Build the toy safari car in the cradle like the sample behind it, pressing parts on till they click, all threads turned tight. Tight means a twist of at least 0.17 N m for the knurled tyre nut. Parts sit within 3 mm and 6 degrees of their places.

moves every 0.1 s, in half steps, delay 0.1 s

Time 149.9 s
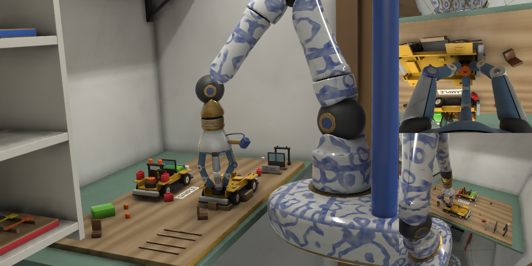C511 R506596573503600503408504461022t500482647i515507646m483512647e560475569

R501502501504610501500
R504500501504612501500
R503500500504612501500
R501502501504612501500
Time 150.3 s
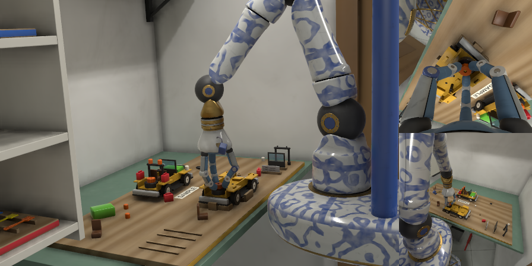C511 R506596573503600502408502539020t500483646i516507646m483512647e560474566

R501502501504612501500
R501500501504610501500
R501500501504610501500
R501500501506610503500e500500497
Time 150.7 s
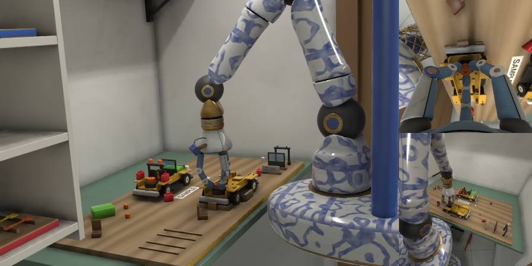C511 R506597574504600502464499593020t500483646i516506646m484512647e559474563

R501500501504612504500
R501500501504612504500
R500500500504610501500
R500500500504610501500
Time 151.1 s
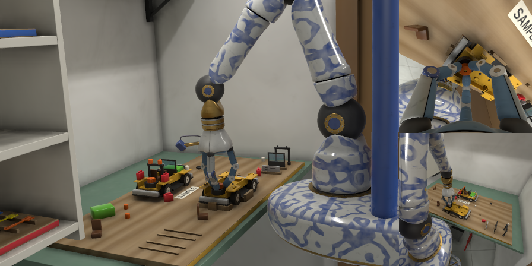C511 R506596573503600502542497591020t500483646i516506646m484512647e559474562

R501500501503588503500t500515493i478492488
R501500501503546503500
hold
hold
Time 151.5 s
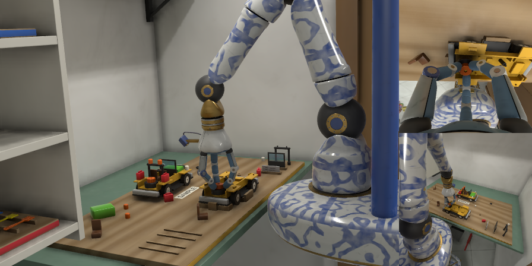C511 R506597573503600502581496559020t500483646i516507646m484512647e558474561

hold
Rt500508497i488496495m510492495
Rt500501500i499500500m501500500
Rt500499500i501500500m499501500
Rt500498500i501501500m498501500
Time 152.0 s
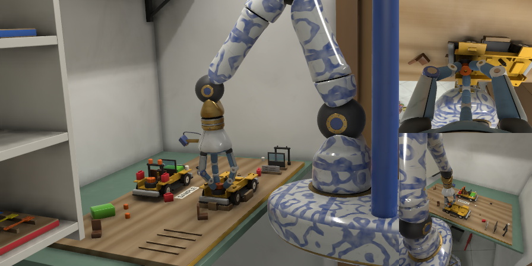C511 R506596574503600502580496559021t500483646i517507647m484512647e558474560

Rt500498500i501501500
Rt500497500i502502500m497502500
R500502500t500496500i503502500m497502500
Rt500496500
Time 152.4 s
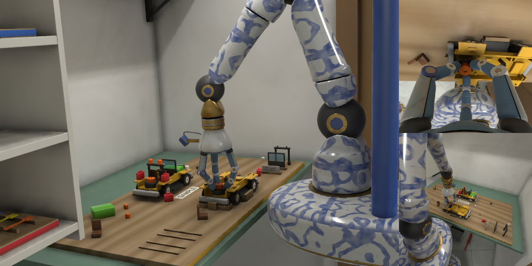C511 R507596574503600502580496559026t500480646i518508647m482513647e558474560

Ri502502500
Rm499500500
R500500500500492500500m499499499
R500500500500476500500i500501499
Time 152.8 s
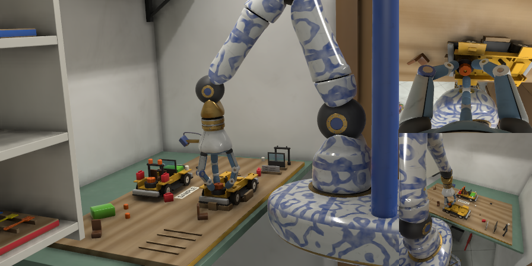C511 R507597574503600503580496559032t500477646i521510647m479515647e558474561

R500500500499450499500i500502500m500498500
R500500500497420497500t500499500m500499500
R500500500497400497500
R500500500496394499500
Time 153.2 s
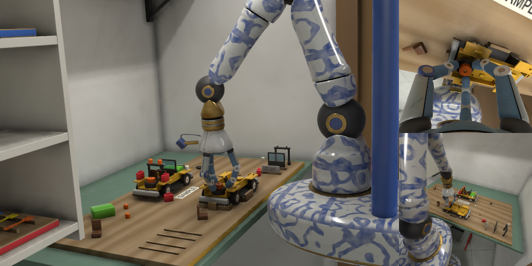C511 R506597574503600503555496583032t500476646i521512647m479513647e558474561

R500500500494394497500
R500500500496392496500
R500500500497392497500
R500500500497392497500
